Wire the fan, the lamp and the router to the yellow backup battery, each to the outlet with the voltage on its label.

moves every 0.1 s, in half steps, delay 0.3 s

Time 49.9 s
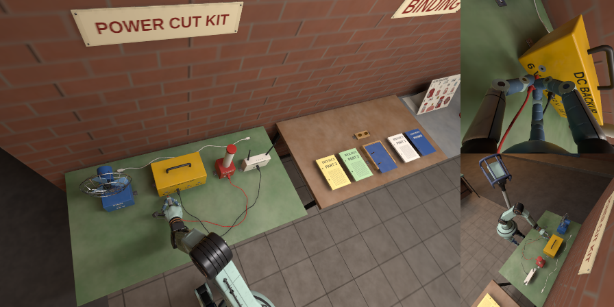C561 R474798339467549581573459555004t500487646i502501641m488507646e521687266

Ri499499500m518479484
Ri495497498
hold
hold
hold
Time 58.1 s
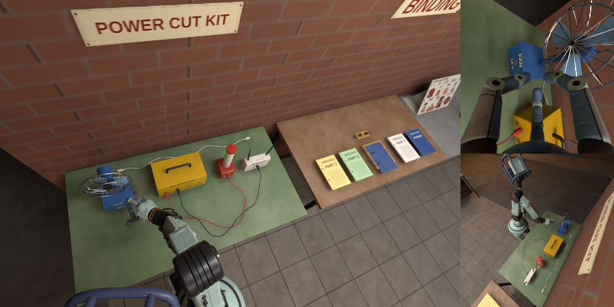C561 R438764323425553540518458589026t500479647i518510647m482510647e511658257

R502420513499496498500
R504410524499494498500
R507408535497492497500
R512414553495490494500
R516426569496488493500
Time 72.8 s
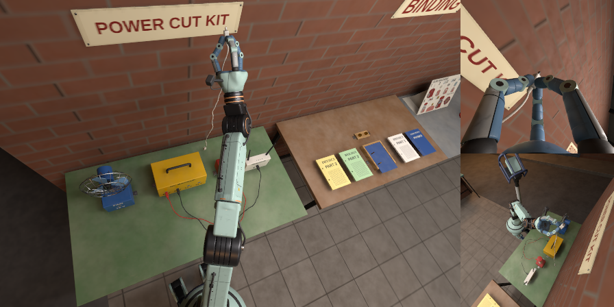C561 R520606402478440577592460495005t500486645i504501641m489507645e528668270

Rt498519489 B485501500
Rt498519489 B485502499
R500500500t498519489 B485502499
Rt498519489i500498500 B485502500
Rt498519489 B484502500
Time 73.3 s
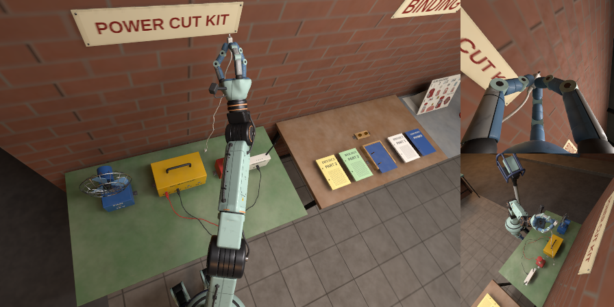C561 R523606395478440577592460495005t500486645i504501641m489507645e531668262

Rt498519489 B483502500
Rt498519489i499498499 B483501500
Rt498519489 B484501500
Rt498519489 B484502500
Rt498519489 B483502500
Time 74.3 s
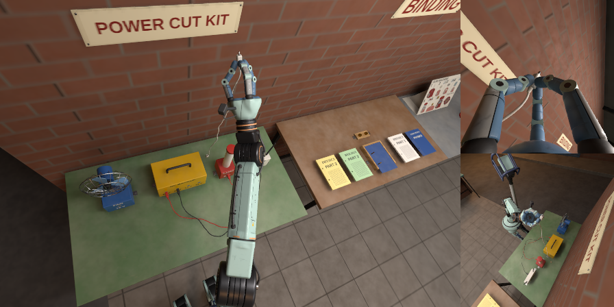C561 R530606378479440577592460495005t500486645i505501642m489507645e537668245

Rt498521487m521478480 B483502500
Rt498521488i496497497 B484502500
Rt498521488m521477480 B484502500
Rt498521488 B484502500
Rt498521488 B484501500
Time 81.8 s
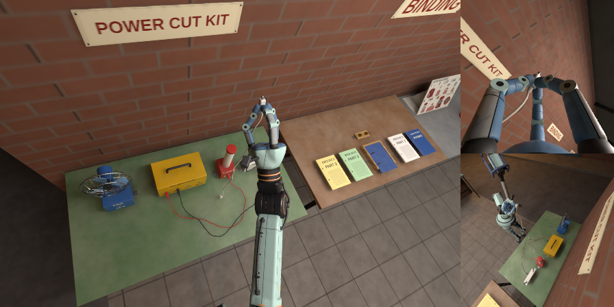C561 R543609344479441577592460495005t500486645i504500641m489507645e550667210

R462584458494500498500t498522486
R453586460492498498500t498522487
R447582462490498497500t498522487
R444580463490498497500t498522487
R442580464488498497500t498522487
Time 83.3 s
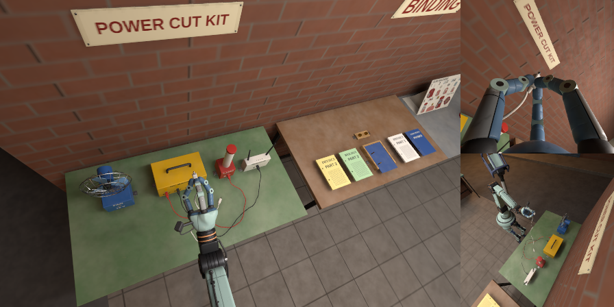C561 R502675317472470591588454511005t500486645i504500642m489507645e542657184

R436576484472498490500t498522486
R435578486470496489500t498522486
R437578486469496491500t498522486
R437578486469496491500t498522486
R435580488469496491500t498522486
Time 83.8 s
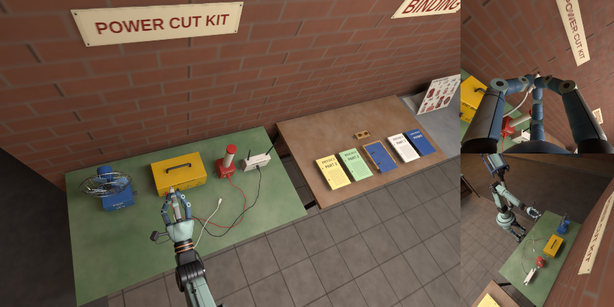C561 R484697312469495595584452525005t500486645i504500642m489507645e539657186

R436580490472496490500t498522486
R440580491474496490500t498522486i496499498
R440584491476496491500t498522486
R440582493477498493500t498522486
R441582495477498493500t498522486
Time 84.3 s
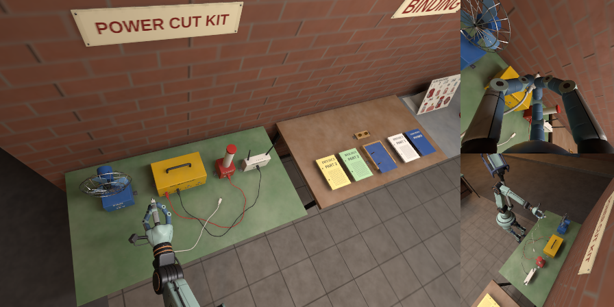C561 R467720309467524591579454541005t500486645i504500642m489507645e532661193

R443584496479496492500t498522486
R442586498481498493500t498522486
R442586498483498495500t498522486
R444588500485498496500t498522486
R448586502487498494500t498522486
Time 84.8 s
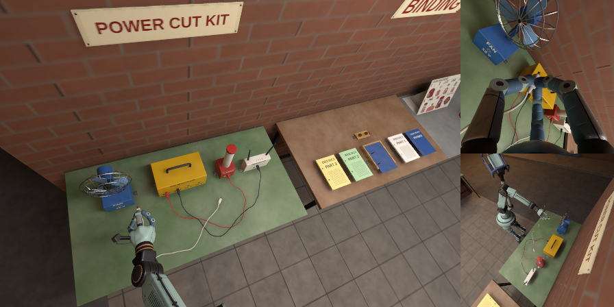C561 R450744307467545583575458552005t500486645i504500642m489507645e519670203

R451588505487498494500t498522486
R450592508488498497500t498522486
R451590511490498497500t498522486
R454590516492498498500t498522486
R458590523494498498500t498522487
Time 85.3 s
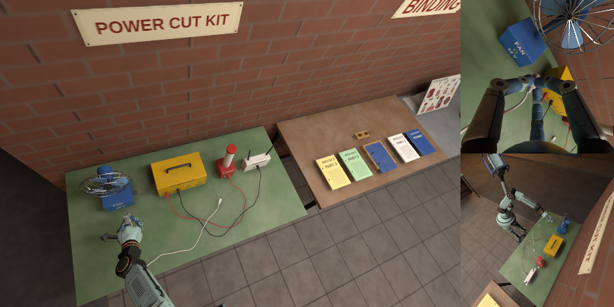C561 R435769307469557576572462558005t500486645i504500642m489507645e505684213

R464580531496500499500t498522487
R471564535496500499500t498522486
R478546533t498522486
R485528531t498522486
R492514521t498522486
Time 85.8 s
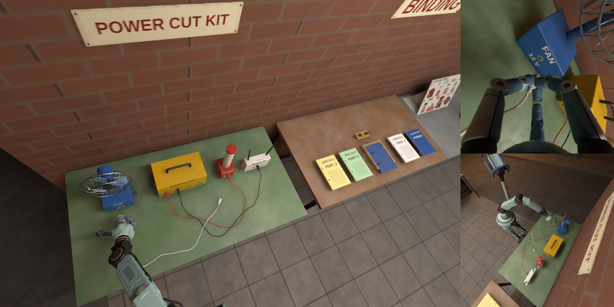C561 R424793313470563572571464561005t500486645i504500642m489507645e494704222

Rt498522487
R499498502t498522487
Rt498522486
Rt498522486
Ri509505503
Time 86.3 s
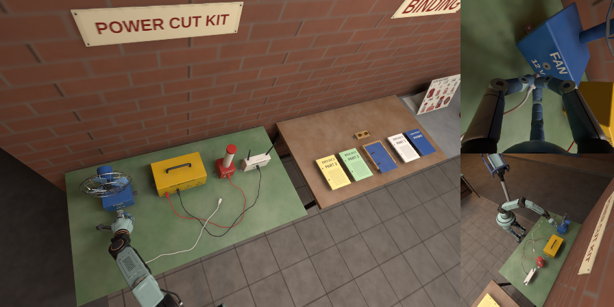C561 R421798319470563571570464561005t500486645i504500642m489507645e492711224

hold
Ri509505502
Ri506503502
Rt500521487i501501501
Ri499499500
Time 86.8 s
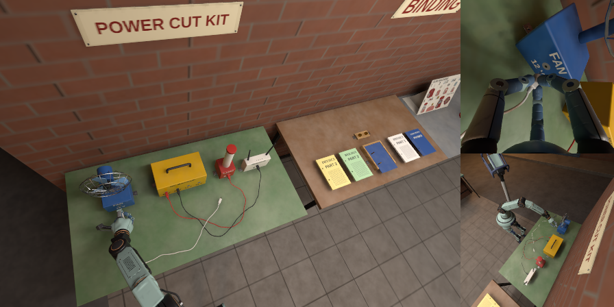C561 R421798319470563571570464561010t500486645i512505644m489507645e492711224

hold
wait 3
R495496503500506500500
R492494506500512500500
R490494507500514500500
R490496507498514499500
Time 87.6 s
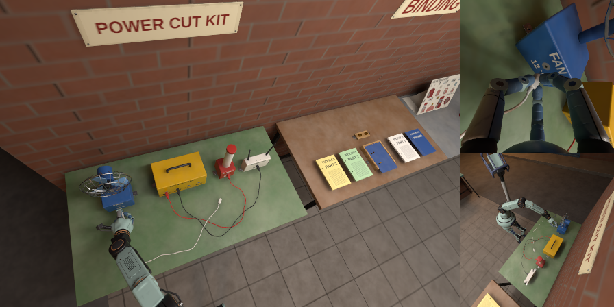C561 R420798319471563572572464560011t500486645i512505645m489507645e492711224

R491498508
R496500507
R498500508
R498500508502500501500
R498500506510502503500
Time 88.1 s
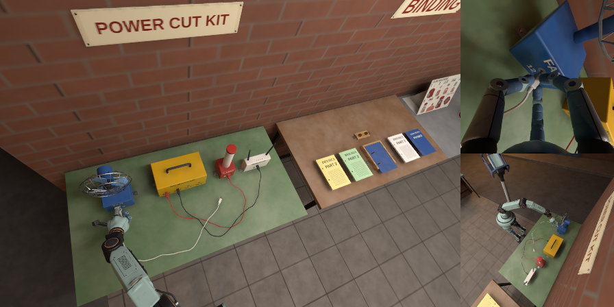C561 R418797321478564574577465554011t500486645i512505645m489507645e489716224

R499502504517500507500
R499502504521500508500
R496502505521500508500
R495502509
R494502513506500502500
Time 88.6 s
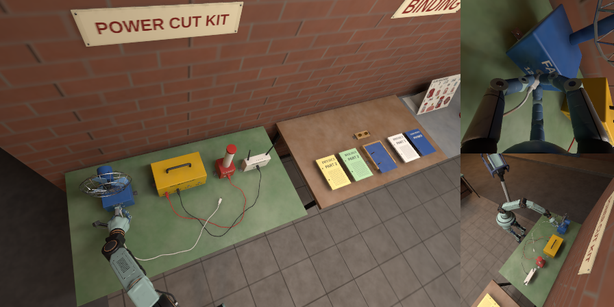C561 R418797322476556580578462550011t500486645i512505645m489507645e489716224

R496500515
R496500515
R495500517
R495502517
hold
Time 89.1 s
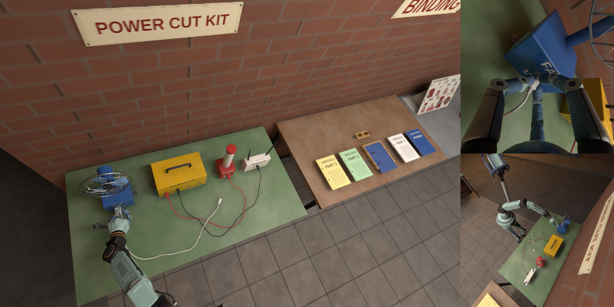C561 R418797323475551583579461548010t500486645i512505645m489507644e488718224

hold
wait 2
R497502512
R498502508
R501500502
R502500499
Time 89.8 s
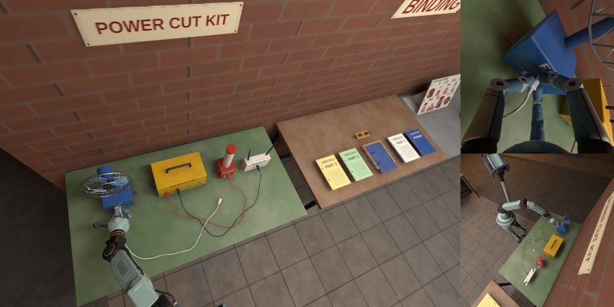C561 R417797324475551582579461548010t500487644i512505645m489507644e488719224

R503500497
hold
hold
Rt500516491m519484485
Rt500506497m506493496
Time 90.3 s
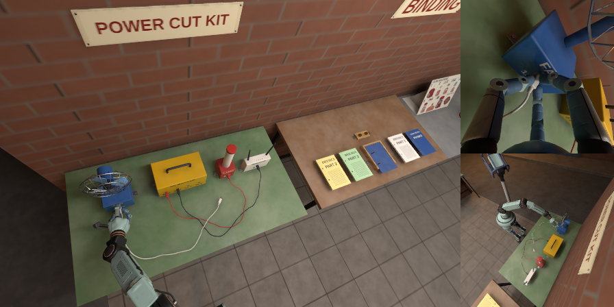C561 R418797323475550583579461548010t500486645i512505645m489507644e488718224

Rt500499500i501501500m499500500
R501498498t500497500i503502500m497500500
R501498496
R502496492i502501500
R510484480
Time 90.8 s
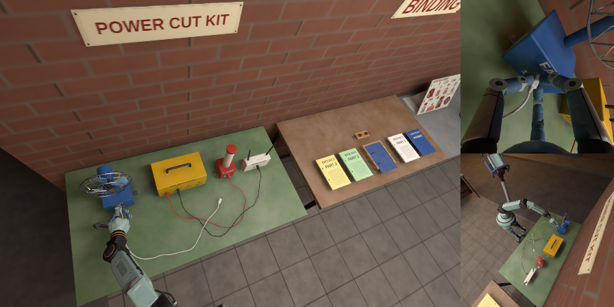C561 R418797323475550583579461547014t500484645i513506645m488509645e488717224

R523470469
R547460466m498501500
R569460470500502500500t500498501i502502501m497501501
R585464481500504500500t500497501i502503501m496502501
R597472488498506499500i502503502m497501502
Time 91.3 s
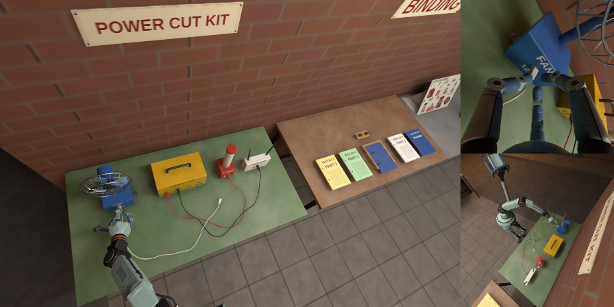C561 R423791317475550583579461548017t500483645i515507645m487508645e492706221

R602480498498510499500t500498501i502502501
R603486505498512499500
R605490510499514498500m499500500
R603494511499516498500
R601498512498520499500
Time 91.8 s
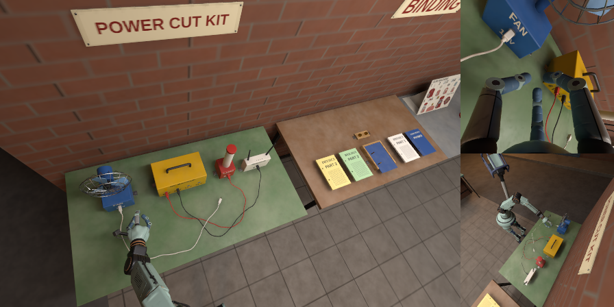C561 R450784314480550584582462543025t500479646i518510646m483510647e504690219

R602502513500522500500
R600502514501524498500
R601506517499526498500
R599508518498526499500
R599510518498524499500
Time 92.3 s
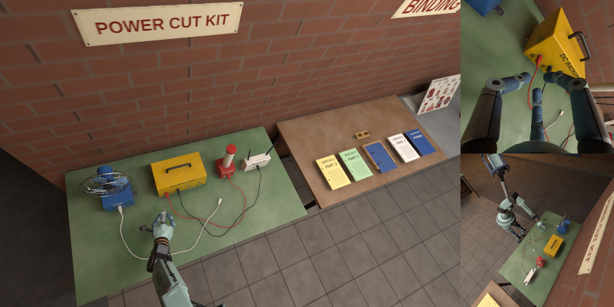C561 R478784318495551586588461528025t500479646i518510646m482510647e513684220

R601512519499522498500
R596514519499520498500
R596518519498518499500
R598522520500518500500
R598526520500514500500
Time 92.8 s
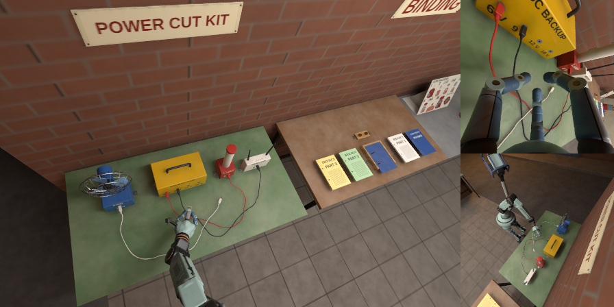C561 R506787323514552584592461509025t500479646i518510646m482510647e521684224

R592532520500512500500
R578534518500508500500
R560536517500506500500
R538534513
R521530508
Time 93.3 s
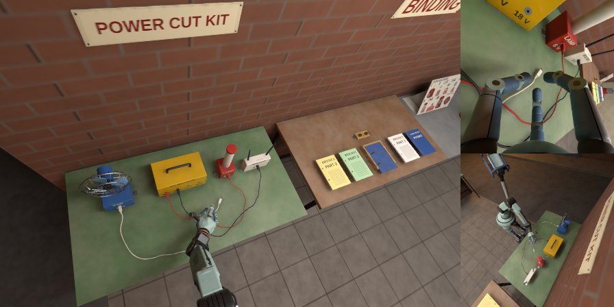C561 R532795328524553581592461498025t500479646i518510646m482510647e529689231

R509516505501502498500
hold
hold
hold
R505508520
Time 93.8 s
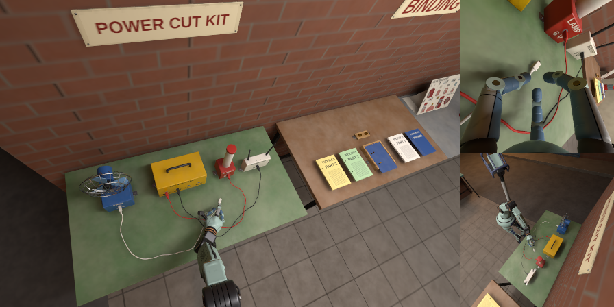C561 R538801331526552581592461496025t500479646i518510646m482510647e530693236

R509514540498500501500
R511522547
R512524545500498500500
R509522534
R506518523
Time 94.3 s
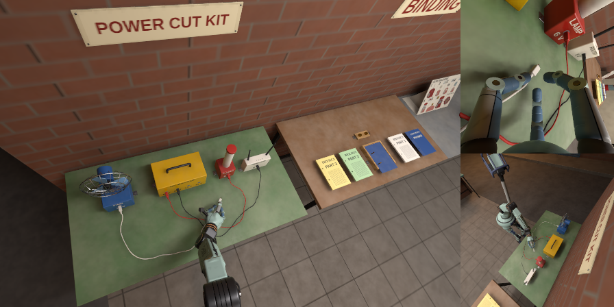C561 R540804337526554580592461496025t500479646i518510646m482510647e532698239

R503508511
hold
hold
R501500502t500505500i496498500m504498500
hold
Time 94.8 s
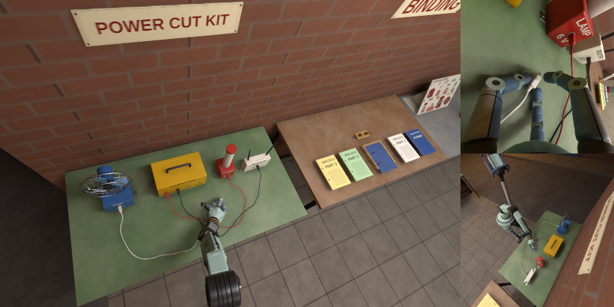C561 R541807343525553581592461497025t500479646i518510646m482510646e533703242

R501500502t500505500m504498500
Rt500504500i496498500m504497500
Rt500501500i499500500m501499500
Rt500505497i494497497m507496496
Rt500510495i489494493m513492492
Rt500512493i486492491m515490490
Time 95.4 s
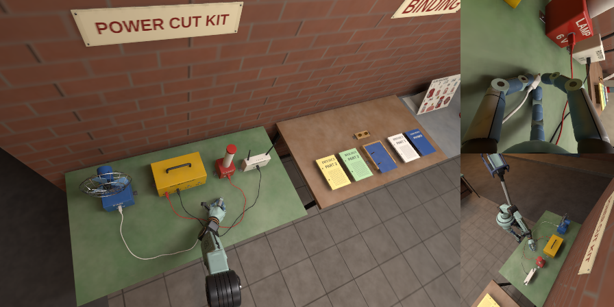C561 R541807343525553581592461497015t500485647i513507646m486508647e533703243

Rt500511494i491495494
Rt500511495i495497498m511487492
hold
R500494500t500513494i494497497m513485491
R498480499t500516491i490495494m517483487
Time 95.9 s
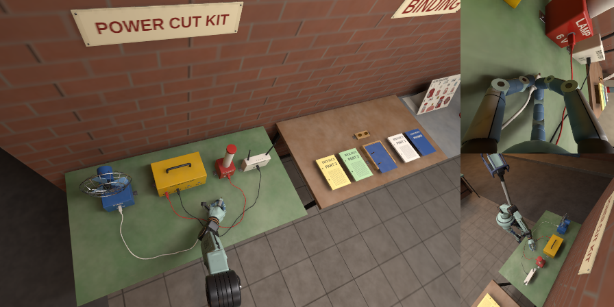C561 R541807343525553581592461497005t500487645i504502640m490509645e533703243

R490464497500496500500t500517491i490495493m518483486
R477446493500486500500
R462438489502476501500m518483485
R444440486502468501500t500517490m518482485
R427454485502464499500t500519489i489494491m521480483
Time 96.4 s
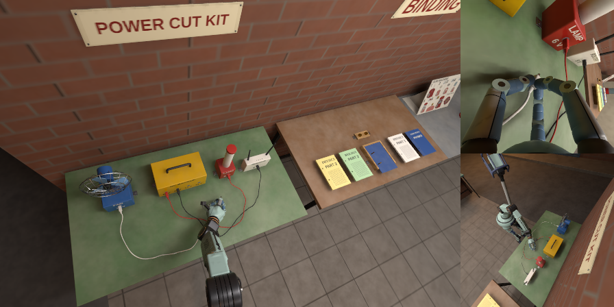C561 R539800343522553582592461501003t500487646i502502641m489509646e533697239

R416468488504460499500t500521486i486492488m523479479
R412490494504460501500t500524485i484491486m526477476
R412510504501460502500
R420526519501460502500i485491488
R436534534504462501500t500523485m526477476
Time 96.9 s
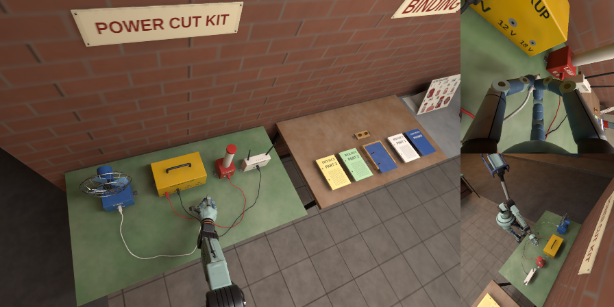C561 R518789340494550586586459530003t500488645i501501640m489508646e532689233

R457534540504468501500
R475528536501478502500
R486518527499490502500
R494510513500496500500t500522486i487493489m525477477
Rt500517490i494497495m518480484
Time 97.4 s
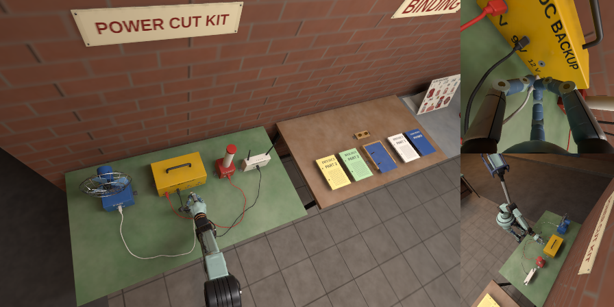C561 R503796347468549581574459553002t500488645i501501640m489508646e532700240

Rt500516491i494497496
R500500500
Rt500517490i512507506
Ri515509508
Ri515509508
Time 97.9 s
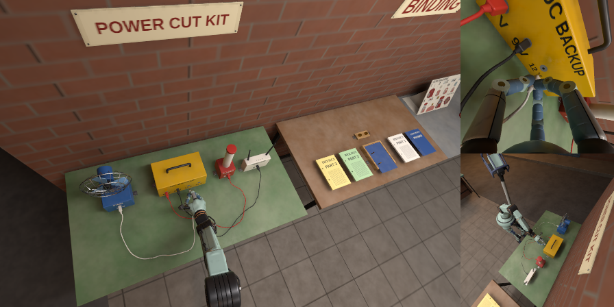C561 R502797349467549581573459554003t500487646i501501640m489508646e532702242

Ri506504503m517479484
Ri498499499
Ri495497498
hold
hold
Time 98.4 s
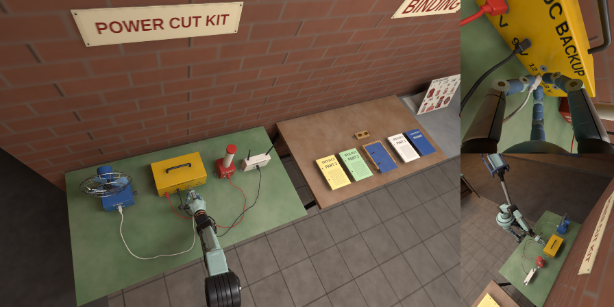C561 R502797349467549581573459554013t500487645i515509647m489508646e532702242

hold
hold
R496500505
R495500511502502501500
R494500515502504501500
R494500515502504501500
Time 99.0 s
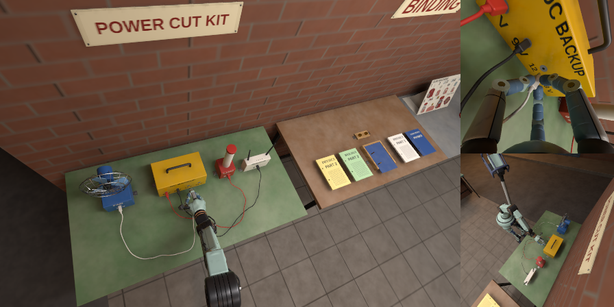C561 R502797350467549581573459554010t500487645i511507646m489508646e532702242

R495500511
R497498510
R497500510
R498502508
R495502509
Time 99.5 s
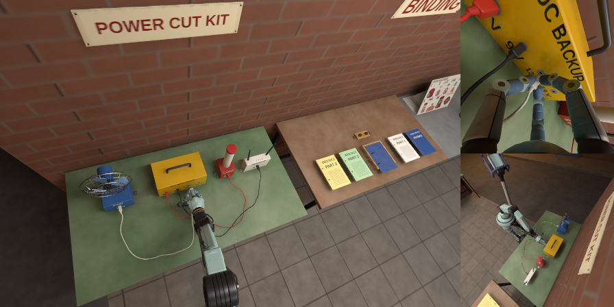C561 R500797353469547582575459552010t500487645i511507646m489508646e531704243

R495500511
R497500512
R496502513
R494502515
R493500517
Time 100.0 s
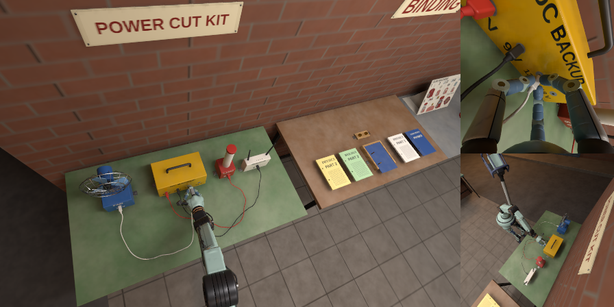C561 R500798354469548582575459552010t500487645i511507646m489508645e531706243

R493500517
R493502519
hold
hold
hold
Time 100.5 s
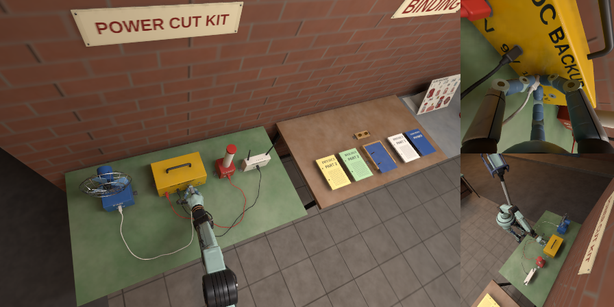C561 R499797356469548582575459552010t500488645i511507646m489508645e531707244

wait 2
R498502508
R499502502
R501502498
R501500496
R501500496
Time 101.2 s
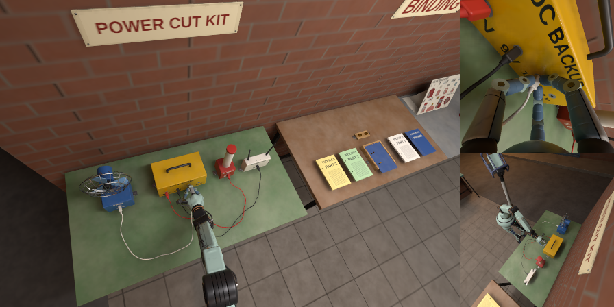C561 R499797356469548582575459552010t500488645i511507646m490508645e531706244

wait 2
R501500498t500509496m510491494
Rt500501500m501500500
Rt500498500i502501500m498501500
Rt500496500i504502500m496501500
R503500497t500489500i511506501m490503500
R504496493t500483500i513507501m484505500
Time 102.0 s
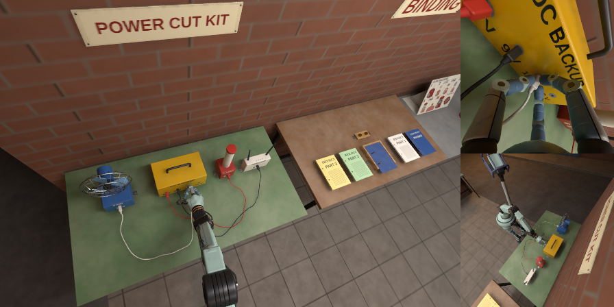C561 R499797355469547582575459552011t500487646i511507646m489511646e531706243

R508482479t500488501i511506501m489504501
R512468466
R517456457
R518448453
R518442453
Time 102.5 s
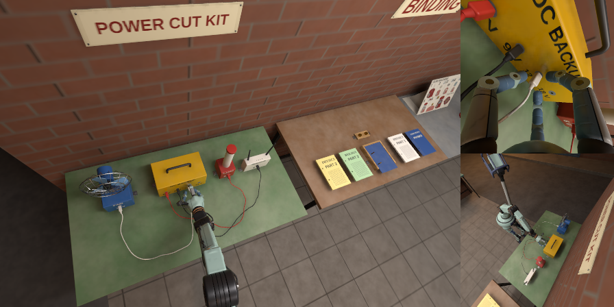C561 R501795352469547582575459552042t500470646i524514647m475515646e532700241

R517440455
R514438458
R514434460
R514438465
R513442468
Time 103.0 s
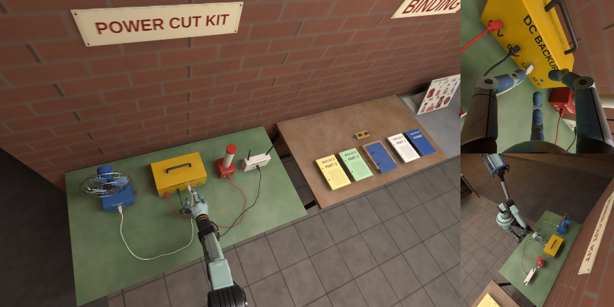C561 R505780339469547582575459552044t500470646i526515647m474515647e535684229

R510452474
R507466483
R502484492
hold
hold
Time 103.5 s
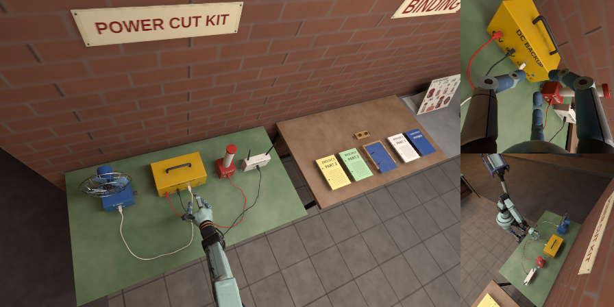C561 R509764330469547582575459552044t500470646i526515647m474515647e538673217

hold
hold
hold
hold
hold
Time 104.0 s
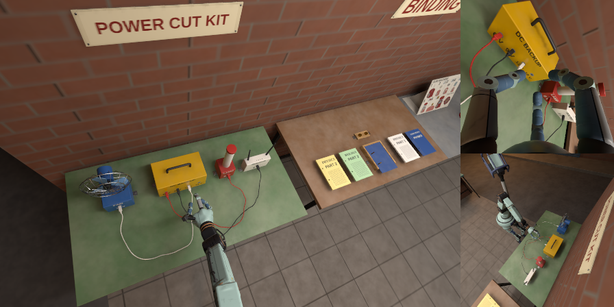C561 R509763330469547582575459552044t500470646i526515647m474515647e538672217

hold
hold
hold
hold
hold
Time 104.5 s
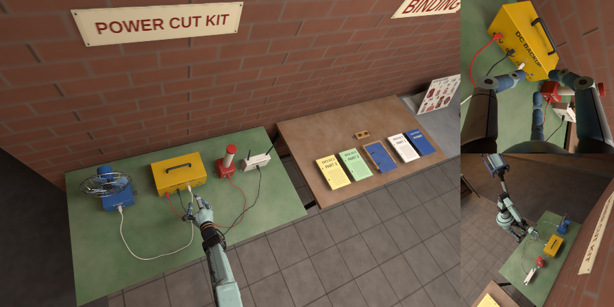C561 R509763330469547582575459552044t500470646i526515647m474515647e538672217

done
